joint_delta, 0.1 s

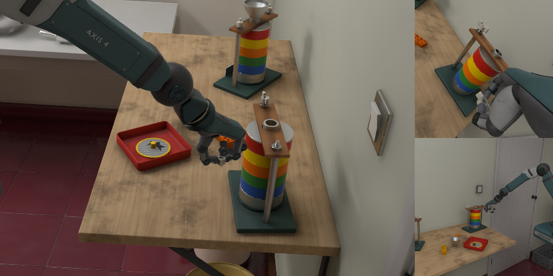R joints -31 25 106 11 0, 549 317 164, 0 0 -100, 85 52 0, 5, tips 18 33 106, 18 60 108, 7 45 63. Torso joints 665. Base. Camera 654 -562 815, -13 82 -55, 98 19 5

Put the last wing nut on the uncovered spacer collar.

R510500418583499495t500503498i501493496m500500500
